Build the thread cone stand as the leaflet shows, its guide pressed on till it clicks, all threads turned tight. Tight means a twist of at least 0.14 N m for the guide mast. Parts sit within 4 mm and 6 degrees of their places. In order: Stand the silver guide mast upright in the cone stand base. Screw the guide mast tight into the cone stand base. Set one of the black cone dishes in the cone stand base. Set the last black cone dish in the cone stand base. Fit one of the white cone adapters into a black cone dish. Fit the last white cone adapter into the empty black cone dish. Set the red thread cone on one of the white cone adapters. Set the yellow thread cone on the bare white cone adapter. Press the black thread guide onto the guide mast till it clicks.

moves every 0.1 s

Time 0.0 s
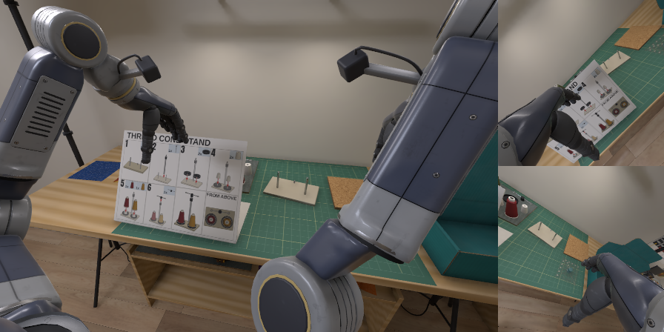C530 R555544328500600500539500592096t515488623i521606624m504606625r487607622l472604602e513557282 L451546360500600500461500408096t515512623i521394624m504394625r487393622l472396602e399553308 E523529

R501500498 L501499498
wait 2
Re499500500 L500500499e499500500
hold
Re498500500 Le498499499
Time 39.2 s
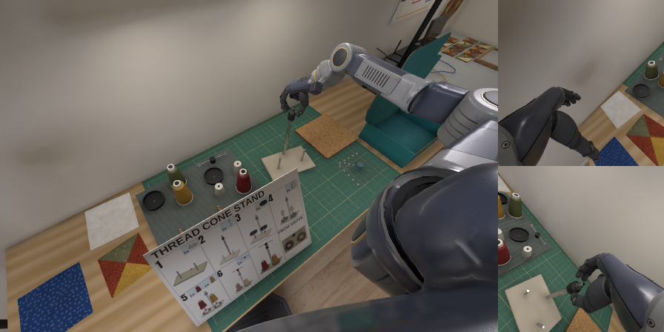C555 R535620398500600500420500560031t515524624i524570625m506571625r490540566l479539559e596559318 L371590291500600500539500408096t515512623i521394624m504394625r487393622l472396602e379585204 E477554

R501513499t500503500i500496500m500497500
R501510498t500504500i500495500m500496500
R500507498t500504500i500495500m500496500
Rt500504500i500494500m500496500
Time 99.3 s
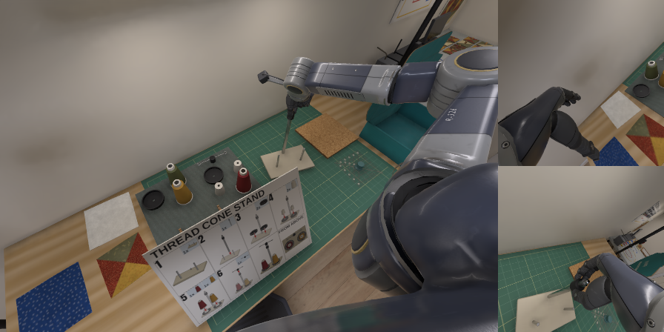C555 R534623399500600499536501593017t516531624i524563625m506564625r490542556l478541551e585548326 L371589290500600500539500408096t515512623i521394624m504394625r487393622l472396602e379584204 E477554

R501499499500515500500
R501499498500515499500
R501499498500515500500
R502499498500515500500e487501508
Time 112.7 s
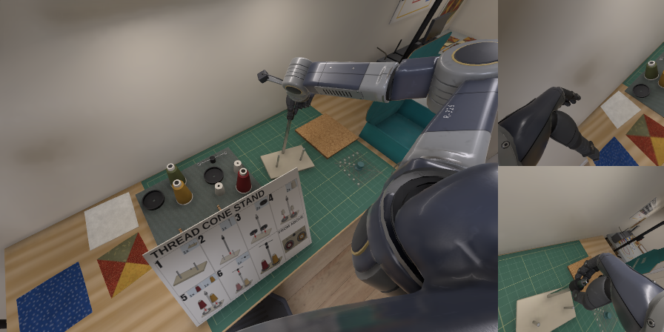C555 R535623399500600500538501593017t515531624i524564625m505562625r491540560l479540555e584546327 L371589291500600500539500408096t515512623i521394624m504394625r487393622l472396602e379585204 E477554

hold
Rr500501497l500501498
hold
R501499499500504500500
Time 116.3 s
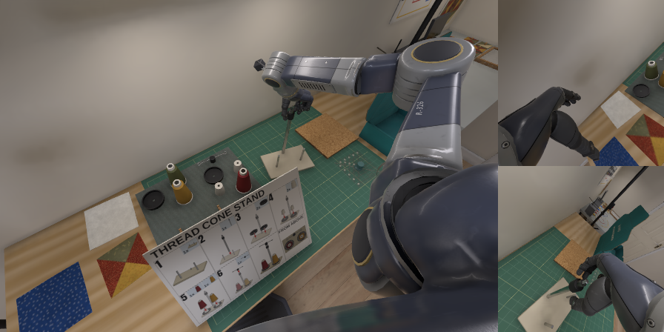C555 R535623399500600499577501564043t515518624i524576625m506576625r490540566l478540559e573548333 L371589291500600500539500408096t515512623i521394624m504394625r487393622l472396602e379585204 E477554

R501492499t500484500i500515500m500516500l501499501
R501486499t500477500i500523500m500523500
R499480499t500480500i499517501m500520500e497489500
R495476501500499500500e494487501
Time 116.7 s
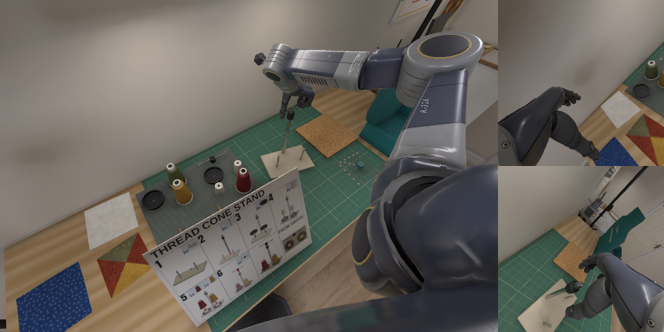C555 R535618399500600500577501564087t515496625i524598626m506598625r490540566l479539560e573545333 L371589291500600500539500408096t515512623i521394624m504394625r487393622l472396602e379585204 E477554

R488476505i500504500e489490503
R477482508500498500500e480495507
R467489509500496500500
R460500506500495500500
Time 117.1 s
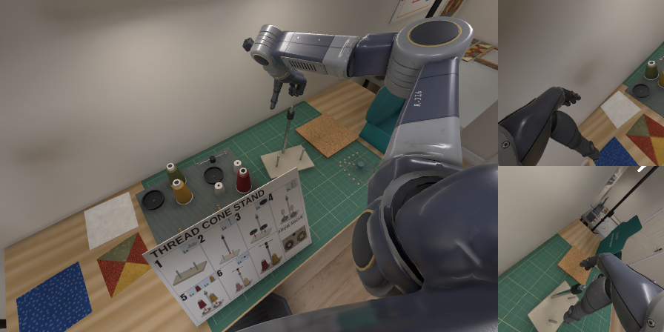C555 R527610402500600500575501566095t515492624i524602626m506602625r490540566l479539560e565542335 L370589291500600500539500408096t515512623i521394624m504394625r487393622l472396602e379585204 E477554

R457511502500494500500
R456520496500493500500e468512509
R457524492501493500500
R459528489501492500500
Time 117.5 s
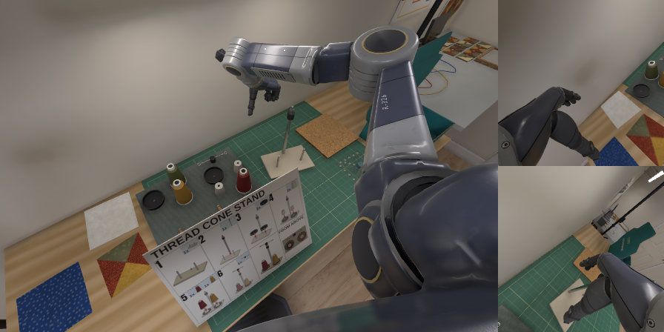C555 R506617401500600499567500574095t515492624i524602626m506602625r490540566l479539560e552547339 L371589290500600500539500408096t515512623i521394624m504394625r487393622l472396602e379585204 E477554

R460532486500492500500
R461534484500491500500e473519502
R462535482501491501500e472519501
R464536480501491501500e474519499
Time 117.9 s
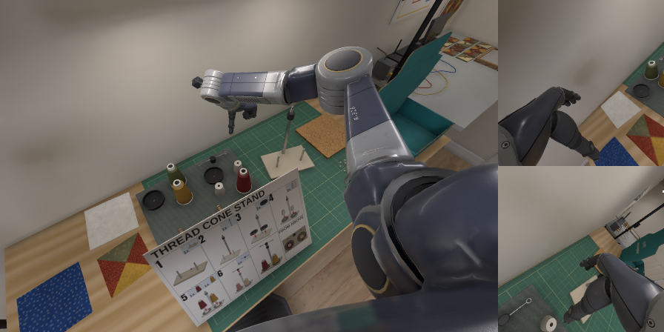C555 R488633395500600500557500582095t515492624i524602626m506602625r490540566l479539560e540556340 L371589290500600500539500408096t515512623i521394624m504394625r487393622l472396602e379585204 E477554

R466537478500491500500
R468536476500492500500
R470537474501492501500
R473537472501493501500e476521493
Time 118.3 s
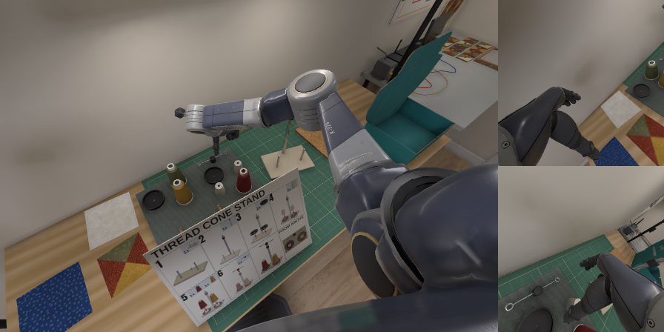C555 R475647386501600500547500588095t515492624i524602626m506602625r490540566l479539560e530566338 L371589290500600500539500408096t515512623i521394624m504394625r487393622l472396602e379585204 E477554

R476536470500494500500e477519491
R481531470500494500500e481518492
R486525473500496500500e486516492
R492517480500497501500e490510495
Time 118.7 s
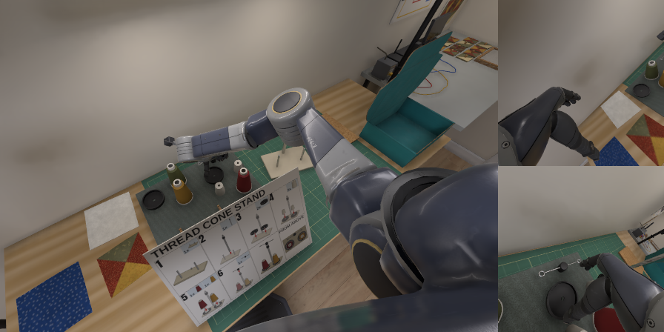C555 R465662373501600500539500592095t515492624i524602626m506602625r490540566l479539560e521573335 L371589291500600500539500408096t515512623i521394624m504394625r487393622l472396602e379584204 E477554

R497510487e495506497
R500504493
R501501498500500500500
hold
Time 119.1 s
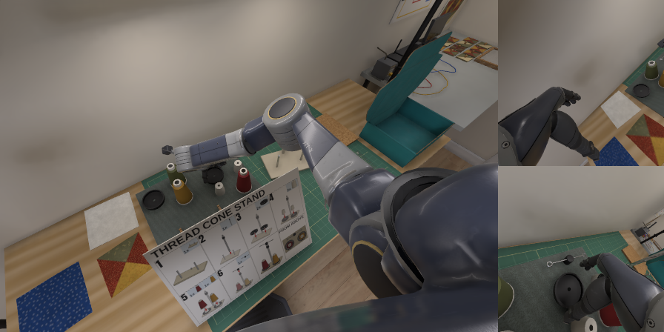C555 R462666369500600500537500593095t515492624i524602626m506602625r490540566l479539560e520575334 L371589291500600500539500408096t515512623i521394624m504394625r487393622l472396602e379585204 E477554

R501499499
hold
hold
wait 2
R502499500
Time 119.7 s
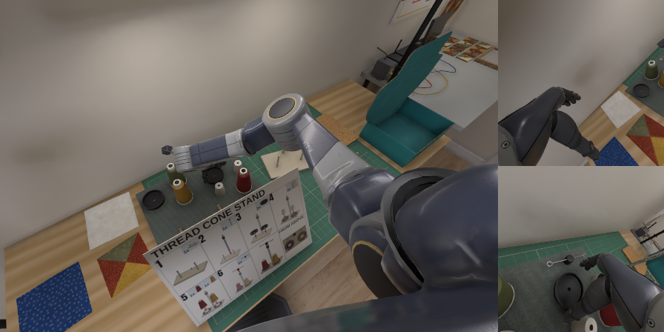C555 R462666369500600500537500593095t515492624i524602626m506602625r490540566l479539560e520575334 L371589291500600500539500408096t515512623i521394624m504394625r487393622l472396602e379585204 E477554

R502499501
hold
hold
hold
R502503499
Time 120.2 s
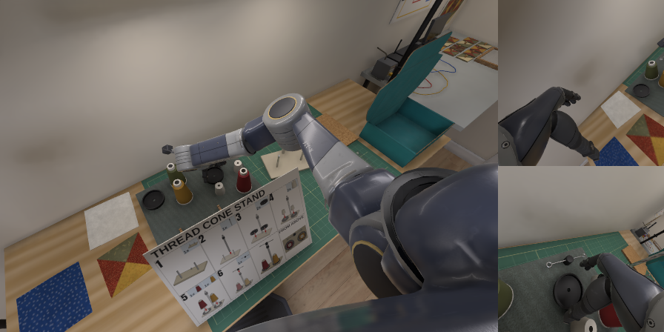C555 R463666369500600500537500593095t515492624i524602626m506602625r490540566l479539560e520575334 L371589291500600500539500408096t515512623i521394624m504394625r487393622l472396602e379585204 E477554

R502507499
R502511499
R502514500
R502515500
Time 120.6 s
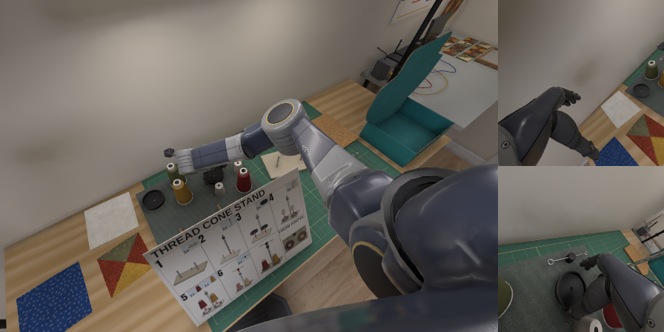C555 R463671369500600500537500593095t515492624i524602626m506602625r490540566l479539560e519578333 L371589291500600500539500408096t515512623i521394624m504394625r487393622l472396602e379585204 E477554

R501513500t500504500i500498500m500496500
R501510499t500505500i500497500m500495500
R501505499i500497500m500495500
R502502499t500504500i500496500m500495500
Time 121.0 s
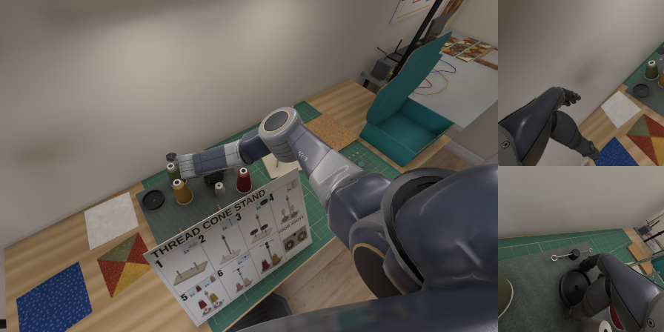C555 R463676369500600500537500593087t515496624i524599626m506598625r490540566l479539560e518581331 L371589291500600500539500408096t515512623i521394624m504394625r487393622l472396602e379585204 E477554

Rt500505500i500496500m500495500
Rt500505500m500495500
Rt500505500i500497499m500495500
Rt500505500i500497500m500495500
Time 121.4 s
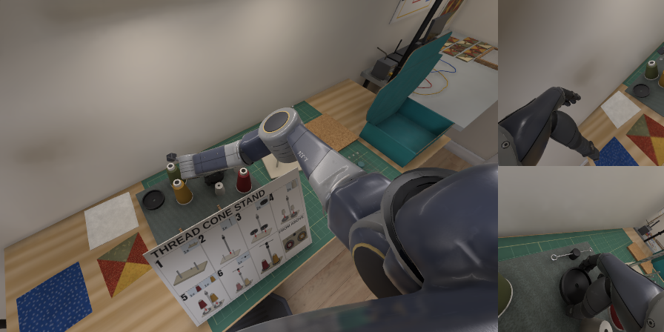C555 R463676369500600500537500593076t515502624i524594625m506593625r490540566l479539560e518582331 L371589291500600500539500408096t515512623i521394624m504394625r487393622l472396602e379585204 E477554

Rt500502500i500496500m500499500
Rt500499500i500495500
Rt500504500i500499500m500498500
Rt500512500i500497500m500495500r500500498l500501498
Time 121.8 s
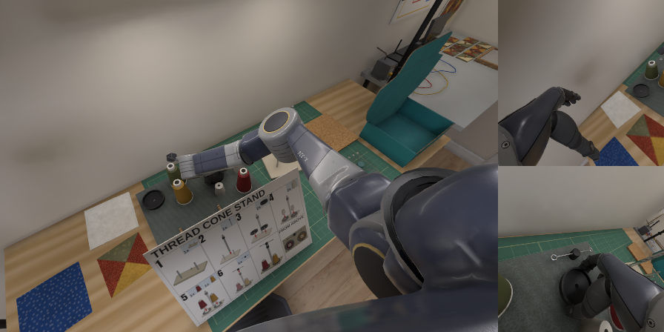C555 R463676369500600500537500593075t515502624i524592625m506592625r490540566l479539560e518582331 L371589291500600500539500408096t515512623i521394624m504394625r487393622l472396602e379585204 E477554

Rt501520500i499495501m500492500r500500497l501500497
Rt501519500i499492501m500491500
Rt501519499i499489500m500489499r500500497l501500497
Ri499489500r500500497
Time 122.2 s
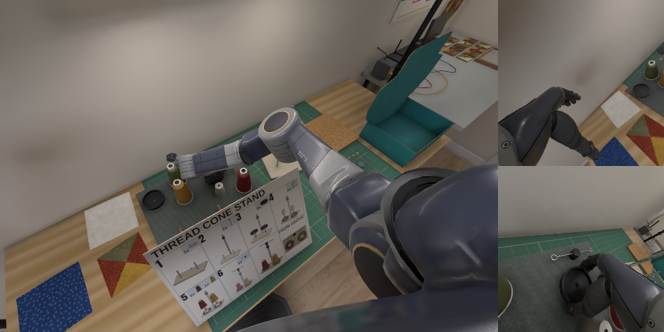C555 R463676369500600500537500593072t515505624i524592625m506591625r490540562l479539556e518582331 L371589291500600500539500408096t515512623i521394624m504394625r487393622l472396602e379585204 E477554

R501499499l500500497
R501496499r500500497l500500498
R502491499
R505481498500501500500r500501497l500501498e505486507
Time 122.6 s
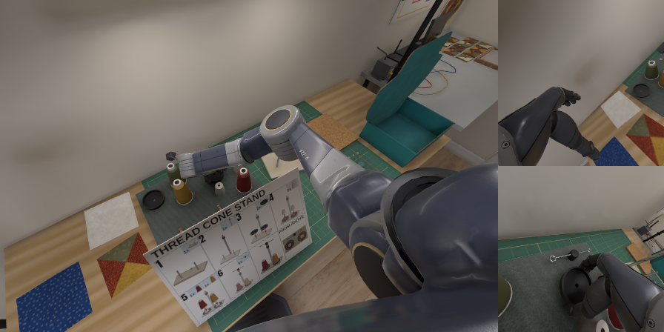C555 R463673369500600500537500593072t515504624i524591625m506591625r490540559l479539554e519581332 L371589291500600500539500408096t515512623i521394624m504394625r487393622l472396602e379585204 E477554

R508470495e510480510
R513460493500502500500e518474512
R517453492500503500500r499501499l500501499e522472512
R522451492500504500500e526470511
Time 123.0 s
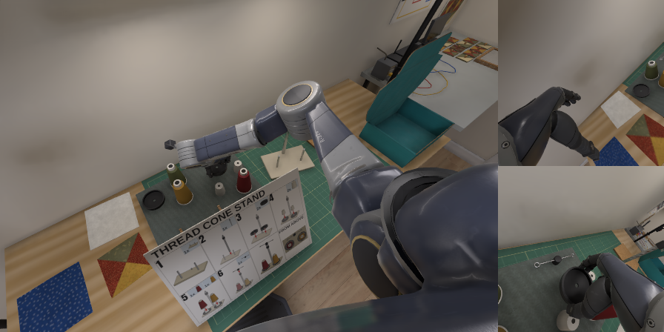C555 R469655366500600501541499591072t515504624i524591625m506591625r490541557l479541552e526570337 L371590291500600500539500408096t515512623i521394624m504394625r487393622l472396602e379585204 E477554

R526451493499505500500e528469509
R531453495499505500500r500501499l500501499e530471506
R535455496500505500500e534471504
R539459498500505500500e536472500
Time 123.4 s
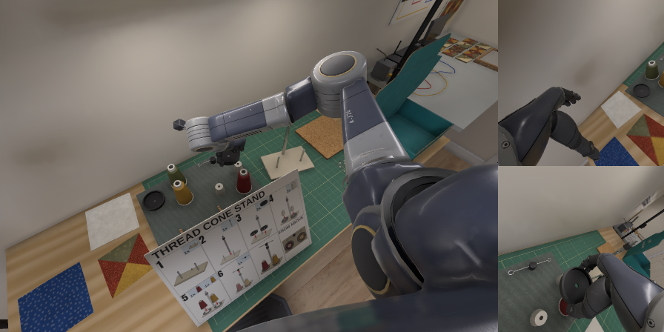C555 R483635364499600501547500588072t515504624i524591625m506591625r490542556l478542551e541556340 L371590291500600500539500408096t515512623i521394624m504394625r487393622l472396602e380585204 E477554

R543464500499505499500e539474497
R546468503499505499500e541478494
R549473505499505500500e545478490
R552482507500505500500e546482486
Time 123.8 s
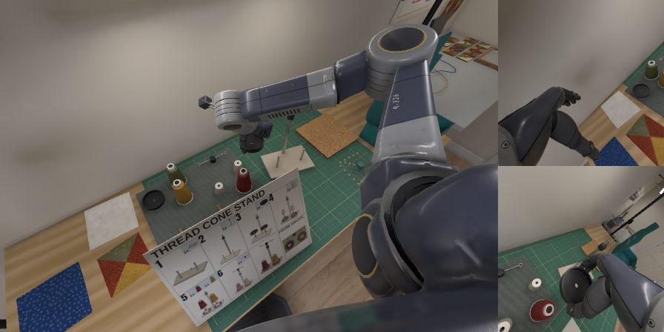C555 R500623366500600500553500585072t515504624i524591625m506591625r490542556l478542551e559545338 L371589291500600500539500408096t515512623i521394624m504394625r487393622l472396602e379585204 E477554

R553487509500505500500e542488484
R552495511500504500500e541492482
R551503514500503500500e535496482
R549511516500503499500e532502483
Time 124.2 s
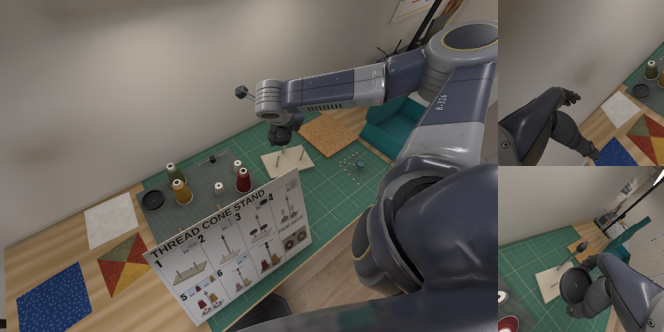C555 R522621371500600500558500581072t515504624i524591625m506591625r490542556l478542551e578541330 L371589291500600500539500408096t515512623i521394624m504394625r487393622l472396602e379585204 E477554

R547517517e526506485
R543525518500501500500e520510488
R539531519
R533536519
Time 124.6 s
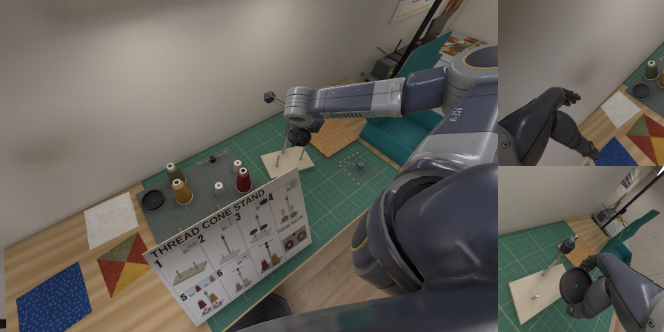C555 R543633381500600499560500580072t515504624i524591625m506591625r490542556l478542551e587545324 L370589291500600500539500408096t515512623i521394624m504394625r487393622l472396602e379585204 E477554

R528539519
R522539517e500523502
R517535514e496521504 Le500500501
R509526510e496518503
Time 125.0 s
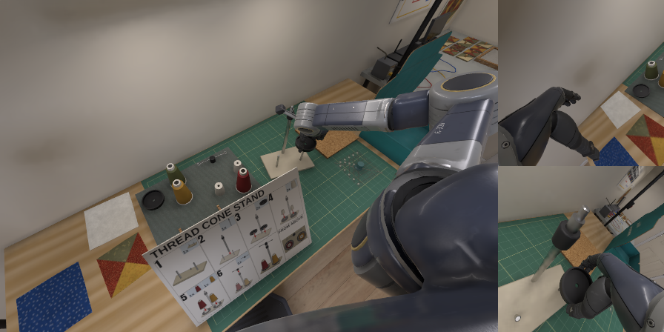C555 R552650388500600499560500580072t515504624i524591625m506591625r490542556l478542551e588556324 L370589291500600500539500408096t515512623i521394624m504394625r487393622l472396602e379585204 E477554

R505516506e497513502
R502507502e497506502
hold
hold
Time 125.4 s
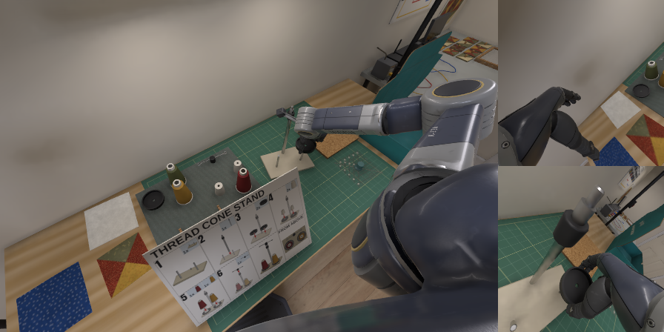C555 R553653389500600500560500580072t515504624i524591625m506591625r490542556l478542551e588559325 L371589291500600500539500408096t515512623i521394624m504394625r487393622l472396602e379585204 E477554

Rt500519499r500501499
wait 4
R500499499
hold
hold
R499500499
R499502498501500501500
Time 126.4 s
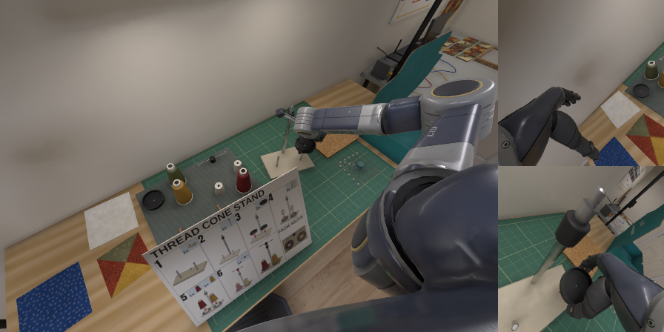C555 R552653389500600500560500580072t515504624i524591625m506591625r490543556l478542551e587559325 L370589291500600500539500408096t515512623i521394624m504394625r487393622l472396602e379585204 E477554

R499503498
R500504498
R500504499
R500505499
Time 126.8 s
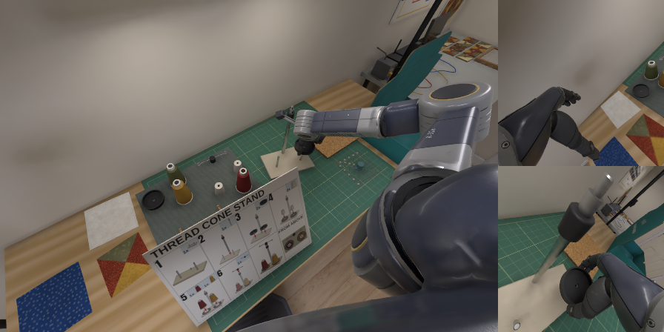C555 R552655389499600501560500580072t515504624i524591625m506591625r490543556l478542551e588561325 L370589291500600500539500408096t515512623i521394624m504394625r487393622l472396602e379585204 E477554

R501505499
R501505499
R501504499
R500504499
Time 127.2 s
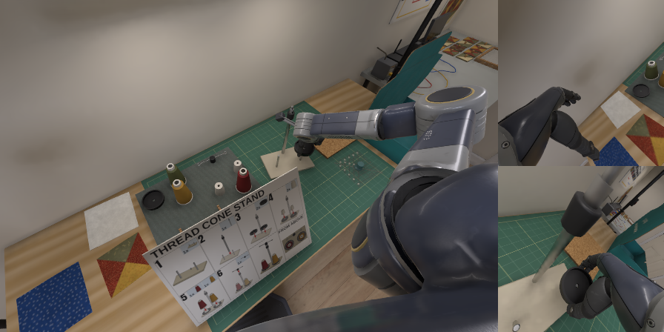C555 R552657389499600501560500580072t515504624i524591625m506591625r490543556l478542551e587563325 L370589291500600500539500408096t515512623i521394624m504394625r487393622l472396602e379585204 E477554

hold
R500501499
hold
hold
hold
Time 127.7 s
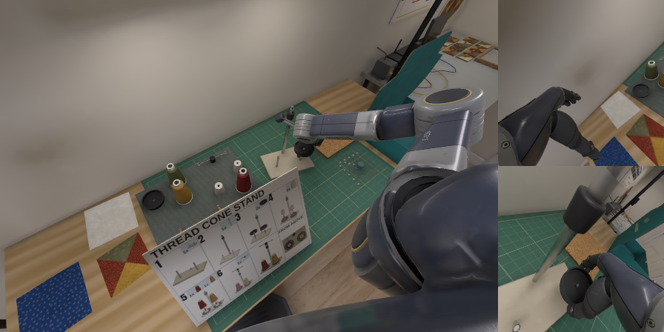C555 R552658389499600501560500580072t514504624i524591625m506591625r490543556l478542551e587563325 L370589291500600500539500408096t515512623i521394624m504394625r487393622l472396602e379585204 E477554

R500503498
R500509498
R500516499e494509503
R500522499
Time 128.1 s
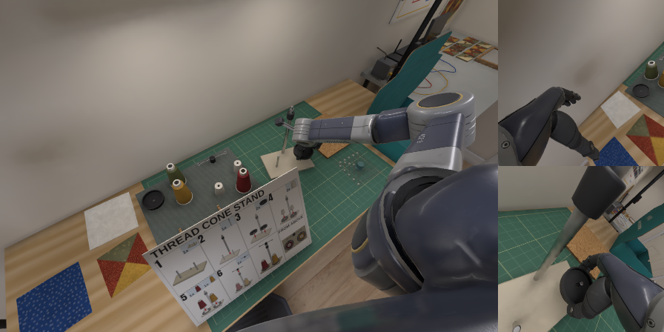C555 R552664389499600501560500580072t514504624i524591625m506591625r490543556l478542551e586566325 L370589291500600500539500408096t515512623i521394624m504394625r487393622l472396602e379585204 E477554

R500524499e495522499
R500523498e498526495
R500519498
R500515498
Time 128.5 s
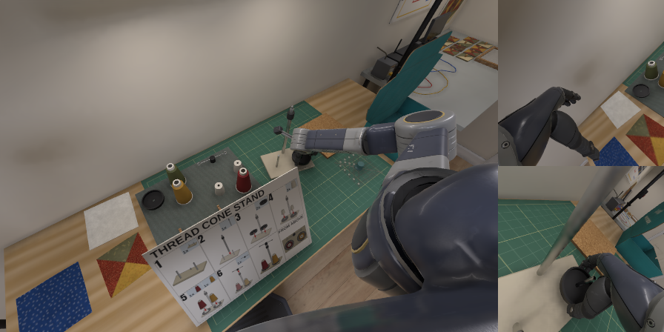C555 R552673389499600501560500580072t514504624i524592625m506591625r490543556l478542551e584575324 L370589291500600500539500408096t515512623i521394624m504394625r487393622l472396602e379585204 E477554

R500509498
R500504499
Rt502519500
R500500499
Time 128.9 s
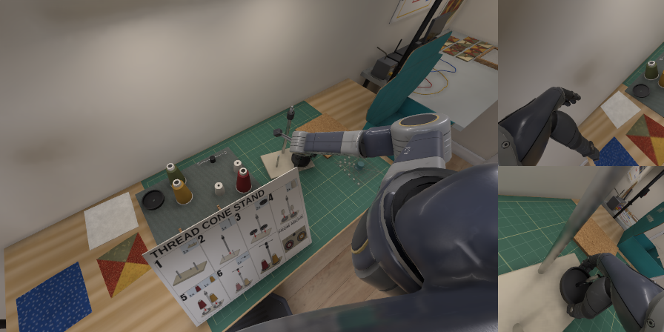C555 R552675389499600501560500580072t515504624i524592625m506591625r490543556l478542551e583577324 L371589291500600500539500408096t515512623i521394624m504394625r487393622l472396602e379585204 E477554

hold
hold
Rt501514500i500493501m500492500
Rt500505500i500498500m500497500
Rt500499500i500501500m500501500
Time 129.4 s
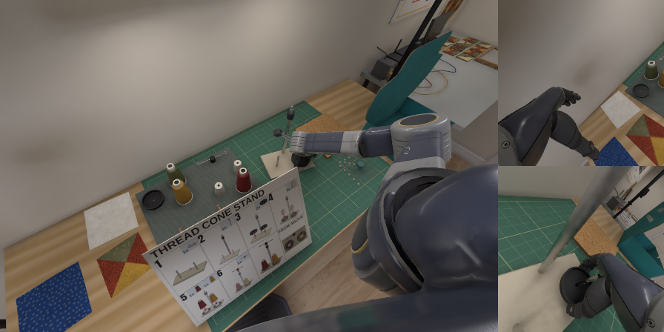C555 R552675389499600501560500580073t515504624i524592625m506592625r490543556l478542551e583577324 L370589291500600500539500408096t515512623i521394624m504394625r487393622l472396602e379585204 E477554

Rt500498500i500502500m500502500
Rt500497500i500503500m500503500
Rt500496500i500504500m500504500
Rt500489500i500509500m500511500r500498504l500498504
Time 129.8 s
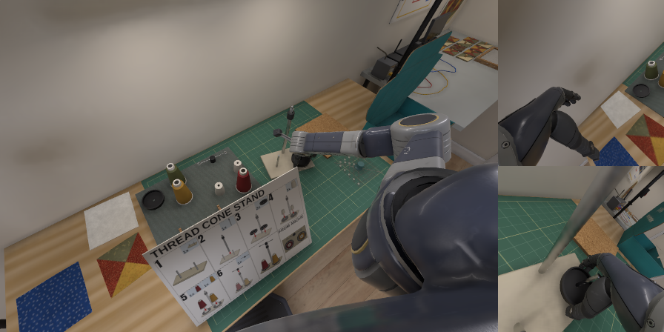C555 R552675389499600501560500580081t515500624i524597625m506595625r490543556l478542551e583577324 L371589291500600500539500408096t515512623i521394624m504394625r487393622l472396602e379585204 E477554

Ri500506500m501512500r500499503l500499503
Ri500504500m501511500r500498507l501498506
Rm500502500r500499504
Rm500497500l500500503
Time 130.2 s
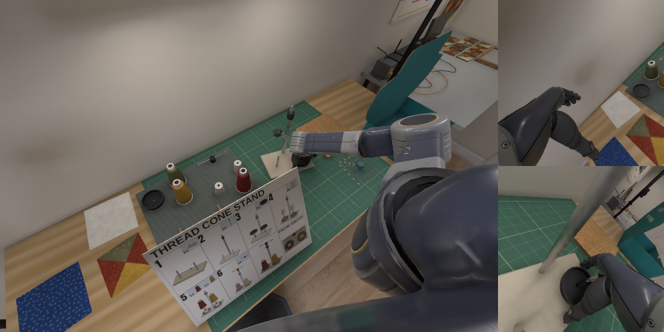C555 R552675389499600501560500580096t515491624i524603625m507607625r490540562l479539556e583577324 L371589291500600500539500408096t515512623i521394624m504394625r487393622l472396602e379585204 E477554

Rr500500502l500500502
R501497499r500500502l500500502
R500491498i500499500r500500502
R499485497500499500500r500500502
